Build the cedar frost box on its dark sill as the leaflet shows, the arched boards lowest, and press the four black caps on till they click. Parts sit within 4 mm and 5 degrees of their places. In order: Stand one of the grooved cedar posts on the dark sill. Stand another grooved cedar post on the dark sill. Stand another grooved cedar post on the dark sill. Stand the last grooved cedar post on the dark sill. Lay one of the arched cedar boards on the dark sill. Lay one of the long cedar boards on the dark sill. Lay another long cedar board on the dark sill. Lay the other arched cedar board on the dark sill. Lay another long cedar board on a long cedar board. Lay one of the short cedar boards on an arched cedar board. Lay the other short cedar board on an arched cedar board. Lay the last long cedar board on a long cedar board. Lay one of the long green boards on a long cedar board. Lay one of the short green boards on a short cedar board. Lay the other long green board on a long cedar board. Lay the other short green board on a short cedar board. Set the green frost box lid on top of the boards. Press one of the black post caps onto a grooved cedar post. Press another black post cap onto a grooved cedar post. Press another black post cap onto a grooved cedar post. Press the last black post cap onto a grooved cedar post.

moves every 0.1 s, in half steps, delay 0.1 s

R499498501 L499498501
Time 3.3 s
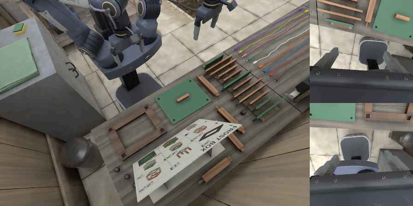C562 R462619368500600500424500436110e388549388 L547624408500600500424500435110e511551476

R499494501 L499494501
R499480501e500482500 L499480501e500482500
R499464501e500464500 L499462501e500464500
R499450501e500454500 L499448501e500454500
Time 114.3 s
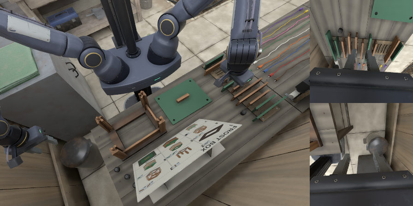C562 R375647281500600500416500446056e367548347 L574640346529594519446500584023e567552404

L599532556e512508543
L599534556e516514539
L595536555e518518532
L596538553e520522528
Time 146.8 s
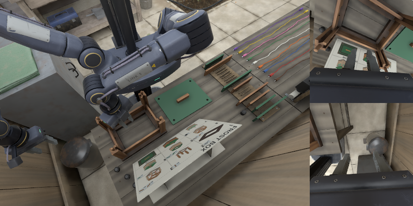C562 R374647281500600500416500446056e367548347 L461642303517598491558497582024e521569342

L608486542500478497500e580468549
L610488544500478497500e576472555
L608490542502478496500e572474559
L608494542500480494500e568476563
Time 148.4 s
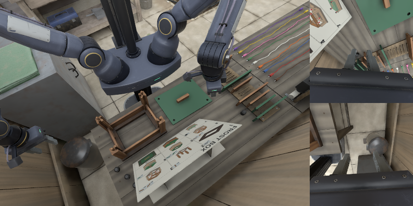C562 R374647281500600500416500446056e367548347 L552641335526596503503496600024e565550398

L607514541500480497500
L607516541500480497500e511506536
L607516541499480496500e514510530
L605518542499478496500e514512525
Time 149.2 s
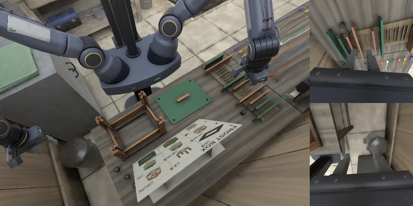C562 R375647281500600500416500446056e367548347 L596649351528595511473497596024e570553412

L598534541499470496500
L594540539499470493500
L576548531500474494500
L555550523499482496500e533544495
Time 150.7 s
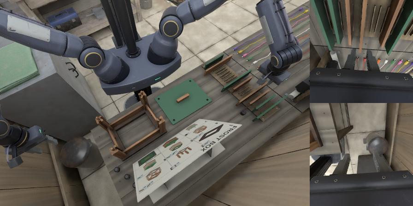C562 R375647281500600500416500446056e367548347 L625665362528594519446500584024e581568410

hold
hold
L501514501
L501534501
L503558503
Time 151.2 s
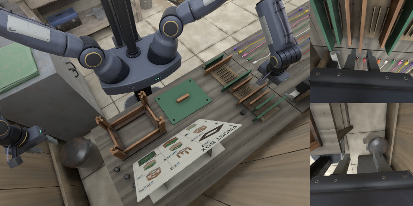C562 R375647281500600500416500446056e367548347 L625666362528594519446500584024e581568410

L503572503
L503576503499500499500
L501568501e519546488
L500548500e515536492
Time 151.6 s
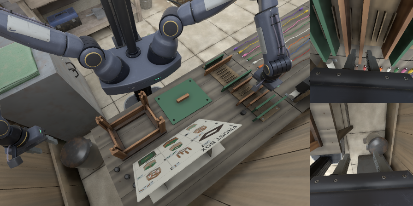C562 R375647281500600500416500446056e367548347 L626680362528594519446500584024e585576407

L499530501
hold
L499502501
hold
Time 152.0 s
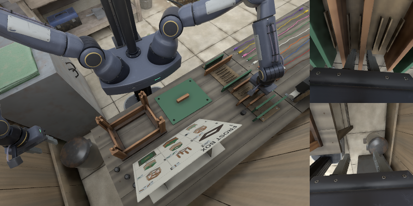C562 R375647281500600500416500446056e367548347 L626688362529594518446500584024e587581406

L499498501500500500476
hold
hold
hold
hold
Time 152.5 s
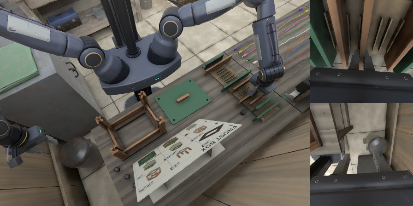C562 R375647281500600500416500446056e367548347 L626688362529594518446500584009e587581406

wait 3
L499484501
L499464501
L493436498
L483414496
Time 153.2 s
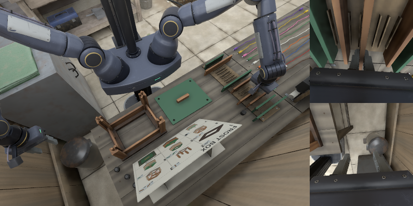C562 R375647281500600500416500446056e367548347 L626683362529594518446500584008e586579406

L462410488e471442513
L443414479e468444507
L426424472e466448498
L417432467e465452491
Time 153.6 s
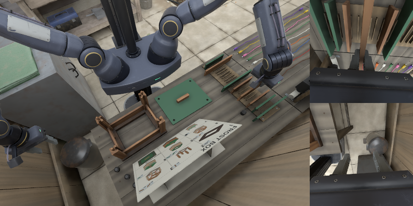C562 R375647281500600500416500446056e367548347 L617665358529594518446501584008e580567409

L408442464e470460487
L404448462e473466482
L402454459e476472476
L403458458e479480473
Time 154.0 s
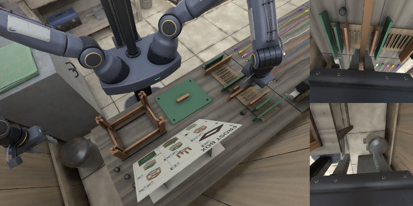C562 R375647281500600500416500446056e367548347 L598654351529594518446500584008e573558406

L399460456
L400464458
L399466456
L399470456
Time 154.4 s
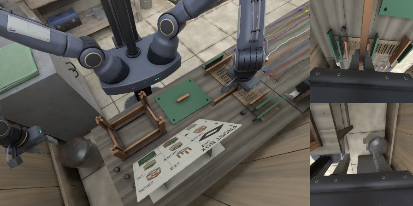C562 R375647281500600500416500446056e367548347 L577646342529594518446500584008e569553401

L396472456e487504447
L399474456e487508444
L398474455e483510437
L398476455
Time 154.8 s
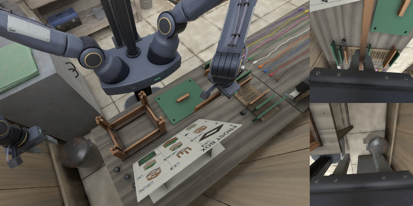C562 R375647281500600500416500446056e367548347 L556640332529594518446500584008e565553390

L398478455
L396480453
L399482456
L399484456e459520427
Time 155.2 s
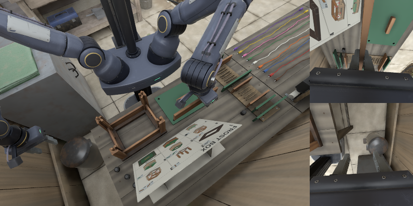C562 R374647281500600500416500446056e367548347 L534636323529594519446500584008e559555376

L398484455
L399486456
L396488456
L398490455
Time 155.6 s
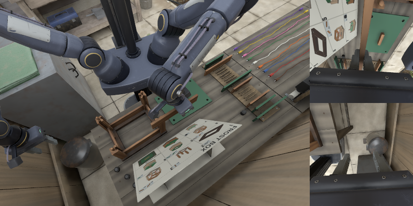C562 R374647281500600500416500446056e367548347 L512633314529594519446500584008e548558361

L398492455e426528435
L396494456e421532439
L399502459e416534446
L404508462
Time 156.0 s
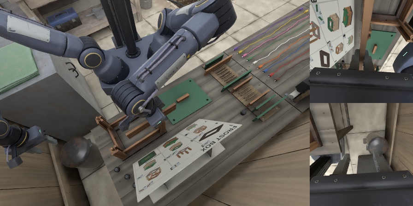C562 R374647281500600500416500446056e367548347 L490632304529594519446500584008e532564348

L422520473
L446528482
L472528493
L490520498
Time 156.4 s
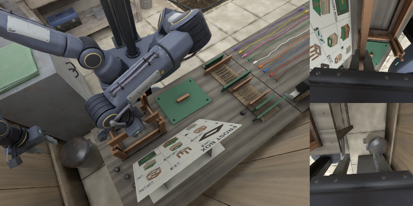C562 R374647281500600500416500446056e367548347 L475636299529594519446500584008e517570341

L499510501
L500504503501500501500
hold
hold
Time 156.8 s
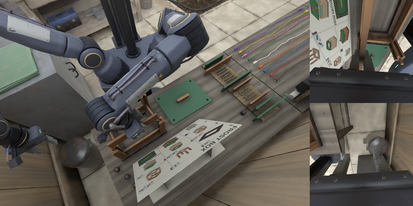C562 R374647281500600500416500446056e367548348 L475639298529594519446499584008e515571340

hold
hold
L503498503
L504498504
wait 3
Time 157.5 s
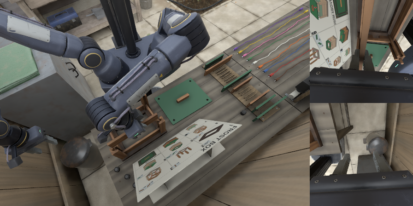C562 R374647281500600500416500446056e367548347 L475639299528594519446499584008e516571340

L503498503
L506498503497500500500
L507500502
L506506503
L503510503
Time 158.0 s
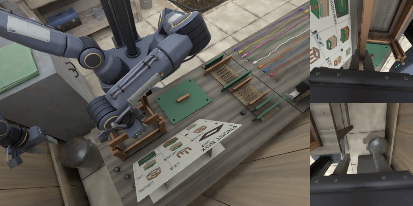C562 R374647281500600500416500446056e367548347 L476639299529594518446500584008e516571340

L501510501
L501510501
L500510503
L501510504
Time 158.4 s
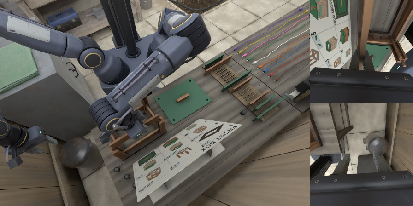C562 R374647281500600500416500446056e367548347 L476641298529594518446500584008e517572340

L501510504
L503510503
L501510501
L500510503
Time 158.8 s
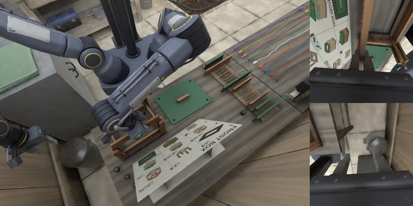C562 R374647281500600500416500446056e367548347 L476644299529594518446500584008e517573339

L500510503
L500508503
L501508501
L503510503
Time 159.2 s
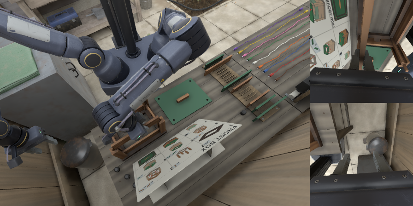C562 R374647281500600500416500446056e367548348 L476646299529594518446500584008e517574339

L503510503e503512494
L500510503
L500510503
L501508504
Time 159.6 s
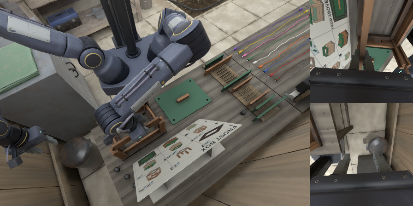C562 R374648281500600500416500446056e367548348 L476648298529594518446500584008e517575338

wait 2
L501498501
hold
L500504503
L500516503
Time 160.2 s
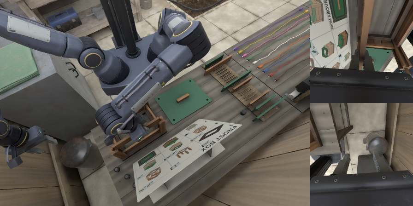C562 R374647281500600500416500446056e367548348 L476649299529594518446500584008e517576338

L500532503
L503550503
L503564503
L501570501
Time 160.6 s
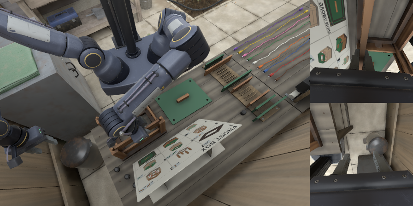C562 R374647281500600500416500446056e367548348 L476658299529594518446500584008e517578337

L500564503e498538486
L500550503e501532489
L500534503
L500518503
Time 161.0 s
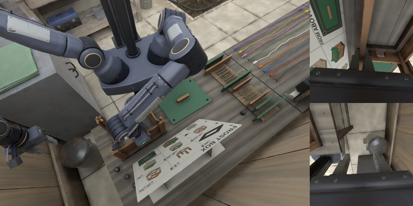C562 R374647281500600500416500446056e367548348 L476670299529594518446500584008e516585334

L501508501
hold
hold
hold
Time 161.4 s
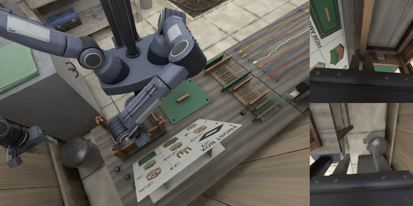C562 R374648281500600500416500446056e367548347 L476672299529594518446500584008e516587333

L501500501500500500515
hold
hold
L501500504
hold
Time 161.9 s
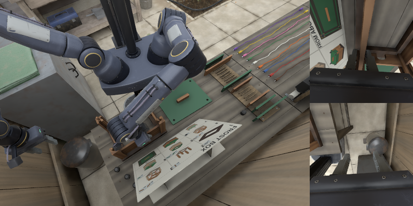C562 R374648281500600500416500446056e367548347 L476672298529594518446500584023e516587333

hold
hold
hold
L501482501
L501464501
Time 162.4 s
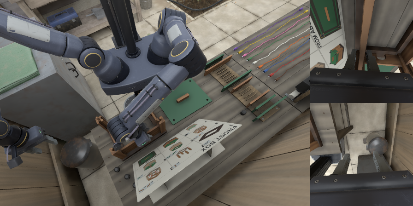C562 R374648281500600500416500446056e367548347 L476672299529594518446500584023e516587333

L500434503499500501500
L501414507
L506400513499500501500e519448524
L516398521498500504500e531448529
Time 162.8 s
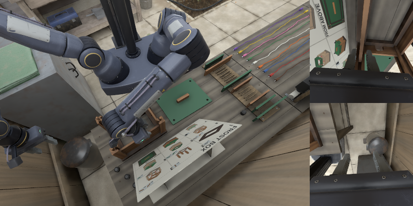C562 R374647281500600500416500446056e367548347 L476658299528594518446500584023e517580336

L538410530498500504500e549446537
L557428543498500504500e563446546
L575446551497500503500e575450554
L585464555497500503500
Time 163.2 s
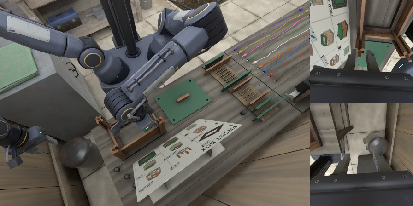C562 R374648281500600500416500446056e367548347 L485640306525595516446500584023e527568344

L592476557498500504500
L596486559
L595494557500498503500e573474572
L596502556e568480576
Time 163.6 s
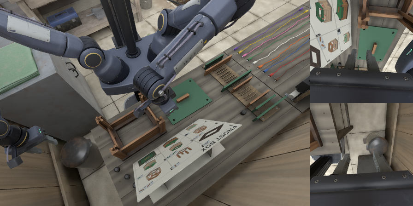C562 R374647281500600500416500446056e367548347 L504636317523596514446500584023e544559358

L598506558500500503500e562480581
L596508556500500503500e552480585
L596512556497500503500e546480587
L596516556e538484587
